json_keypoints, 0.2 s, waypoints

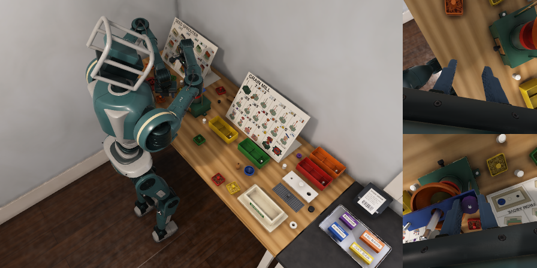R 482 167 203, 0 0 -100, 16 99 0, 26. L 306 116 198, 19 24 -95, 78 -62 0, 43. Base. Camera -276 -902 1371, 38 48 -79, 78 -63 0
{"right": {"points": [482.3, 167.7, 322.8, 478.6, 144.6, 202.8, 486.1, 190.4, 202.8]}, "left": {"points": [282.6, 86.7, 312.3, 330.6, 96.2, 198.2, 281.1, 135.5, 198.2]}, "base": [0.0, 0.0, 0.000]}

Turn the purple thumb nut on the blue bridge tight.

{"right": {"points": [482.3, 167.5, 322.8, 476.3, 159.3, 202.9, 488.3, 175.3, 202.8]}, "left": {"points": [283.0, 86.8, 312.1, 331.0, 96.2, 198.0, 281.5, 135.6, 198.0]}, "base": [0.0, 0.1, 0.000]}
